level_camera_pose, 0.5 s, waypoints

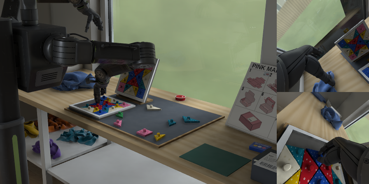R -197 583 1747, 0 100 0, -31 0 95, 6, tips 12 30 105, 20 47 105, 5 49 105, -9 36 48, -18 34 44. L -228 260 1938, 0 100 0, -71 0 -71, 81, tips 13 10 103, 18 -89 104, 3 -90 105, -11 -90 102, -24 -88 86. Base. Camera 624, 0 29 96, 100 0 0
R451646687500600500469500595006t500500500i500500500m500500500r500500500l500500500 L443565735500600500429500429081t500500500i500500500m500500500r500500500l500500500 B500500500

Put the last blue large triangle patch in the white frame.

R451646687500600500469500595013t500496500i500504500m500504500
